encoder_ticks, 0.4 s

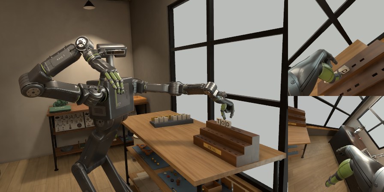R joints 45 111 0 119 112 -87 27, 304 -388 466, 0 0 -100, 100 0 0, 96, tips 15 -12 123, 21 106 124, 4 106 125, -13 107 122, -28 104 102. L joints 83 22 -75 54 37 -86 75, 696 267 215, 4 6 -100, -69 -72 -8, 19, tips 15 -23 125, 15 -70 126, 7 -43 73, -10 -40 65, -21 -38 57. Torso joints 454. Base. Camera 842 -1093 566, -47 87 -15, 88 47 -6
2557,3308,2044,3398,3320,1061,2350,96,15,-12,123,21,106,124,4,106,125,-13,107,122,-28,104,102,2987,2299,1196,2657,2468,1074,2907,19,15,-23,125,15,-70,126,7,-43,73,-10,-40,65,-21,-38,57,454,0,0,2048

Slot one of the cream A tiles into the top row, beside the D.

2559,3308,2043,3399,3319,1061,2350,96,15,-12,123,21,106,124,4,106,125,-13,107,122,-28,104,102,2981,2499,1205,2884,2535,1106,2775,19,15,-23,125,16,-70,126,7,-44,74,-10,-40,66,-21,-39,59,455,0,0,2048
